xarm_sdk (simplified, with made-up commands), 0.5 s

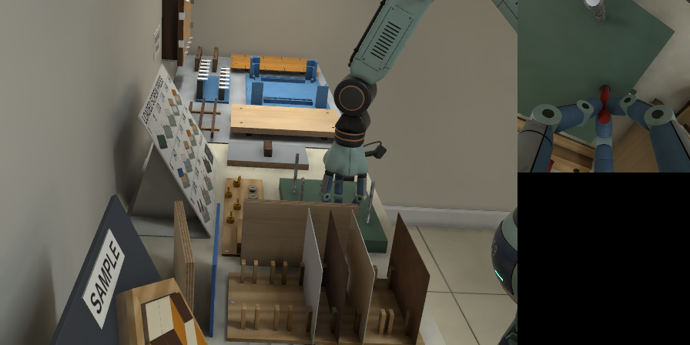R 415 -96 77, 1 -2 -100, -14 99 -2, 6, tips 0 -10 145, 10 6 146, -10 6 146. Base. Camera 473 1139 671, 9 -91 -40, -99 -12 7
arm.set_servo_cartesian([415.2, -95.9, 76.5, -179.0, 0.7, -171.7])
arm.set_gripper_position(35)
arm.move_thumb(0.0, -10.4, 145.5)
arm.move_index(9.5, 5.9, 145.5)
arm.move_middle(-9.6, 5.7, 145.5)
base.move(0.0, 0.0, 0.0)

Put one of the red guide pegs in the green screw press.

arm.set_servo_cartesian([415.4, -95.9, 61.5, -179.0, 0.6, -171.7])
arm.set_gripper_position(12)
arm.move_thumb(0.0, 4.3, 136.9)
arm.move_index(-10.3, -5.2, 131.8)
arm.move_middle(10.0, -5.4, 131.9)
